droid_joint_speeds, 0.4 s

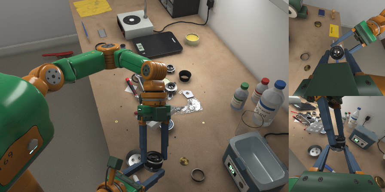R joints 106 8 -128 96 -56 -8 -29, 395 162 138, 23 85 -47, 97 -16 18, 47. L joints 37 72 -23 108 108 -72 -12, 392 182 167, 32 -64 -70, -67 -68 31, 49. Torso joints 756. Camera 526 -137 783, -31 60 -74, 89 45 0

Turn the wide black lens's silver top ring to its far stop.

[0.00, 0.00, 0.00, 0.00, 0.00, 0.00, 0.00, 0.53, 0.05, 0.10, -0.06, 0.24, -0.21, 0.10, 0.88, 0.43, 0.000]
